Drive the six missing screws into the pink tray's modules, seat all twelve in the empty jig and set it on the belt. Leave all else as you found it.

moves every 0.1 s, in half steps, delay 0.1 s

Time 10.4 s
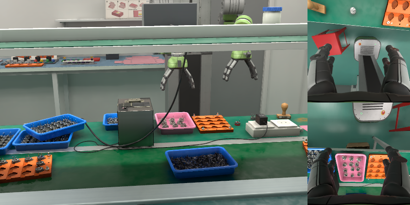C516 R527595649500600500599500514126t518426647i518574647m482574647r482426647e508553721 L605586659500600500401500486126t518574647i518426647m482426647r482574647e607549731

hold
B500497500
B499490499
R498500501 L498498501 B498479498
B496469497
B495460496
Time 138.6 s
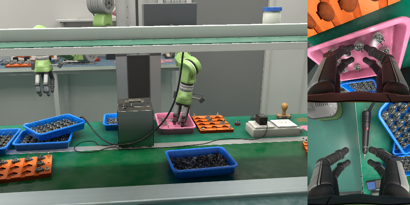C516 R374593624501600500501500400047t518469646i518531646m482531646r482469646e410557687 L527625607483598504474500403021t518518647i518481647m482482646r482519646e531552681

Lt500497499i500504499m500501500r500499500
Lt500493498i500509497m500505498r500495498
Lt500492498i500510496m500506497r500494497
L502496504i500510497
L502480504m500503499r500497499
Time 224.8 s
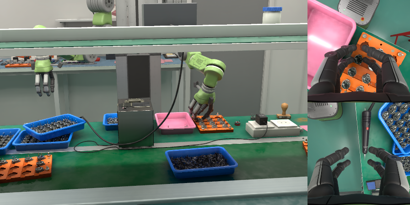C516 R374593624501600500501500400047t518469646i518531646m482531646r482469646e410557687 L549623619479591536587500549014t518516646i518486645m482481647r482519647e542554671

hold
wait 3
Lr500499500
hold
L501496502
L501494502
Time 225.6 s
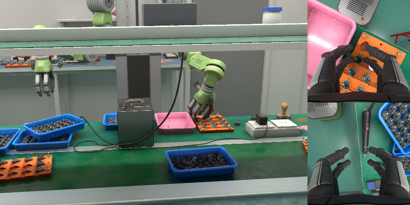C516 R374593624501600500501500400047t518469646i518531646m482531646r482469646e410557687 L549622619479591536587500549026t518521647i518479646m482478647r482521647e542554671

L501480502
L496464502
L479460491495502498500
L457466479492504497500
L425480462491506493500
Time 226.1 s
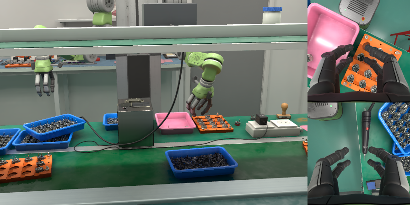C516 R375593625501600500501500400047t518469646i518531646m482531646r482469646e410557687 L546616617481592534587501548026t518521647i518479646m482478647r482521647e541553671

L402494448486506493500
L393500441484506492500
L395500442484506492500
L414504451484506494500
L439508467488504496500m500501500
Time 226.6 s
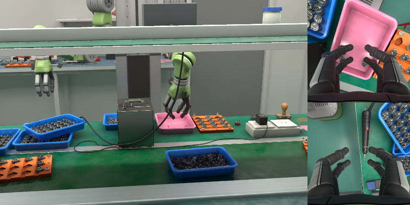C516 R374593624501600500501500400047t518469646i518531646m482531646r482469646e410557687 L520615602490597523590499543027t518521647i518479646m482478647r482521647e528552666

L468514485
L492516497
L503510501498500501500
hold
hold
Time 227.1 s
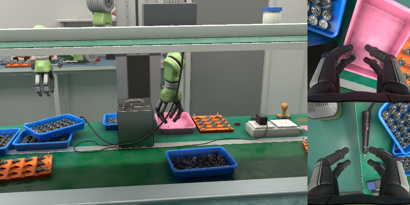C516 R374593624501600500501500400047t518469646i518531646m482531646r482469646e410557687 L514618598491598519591500542027t518521647i518479646m482479647r482521647e524550663

hold
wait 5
L503498503
hold
hold
hold
